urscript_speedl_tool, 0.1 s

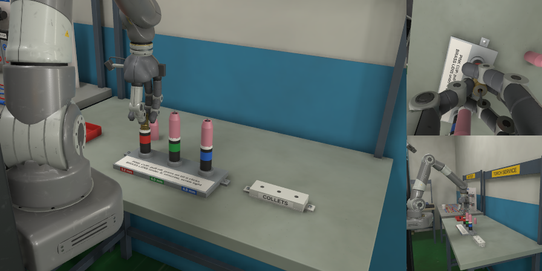R -155 423 1059, -1 100 0, 22 0 97, 14, tips 0 -11 174, 30 -10 170, 0 27 179, -30 -8 170. Camera 570, 1 41 91, 100 -3 0

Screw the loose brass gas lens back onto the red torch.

speedl(in_tool([0.012, 0.005, 0.001, 0.01, -0.06, 1.92]), a=5)
rq_move(255)
set_thumb([0.000, 0.000, 0.000])
set_index([0.000, 0.000, 0.000])
set_middle([0.000, 0.000, 0.000])
set_ring([0.000, 0.000, 0.000])
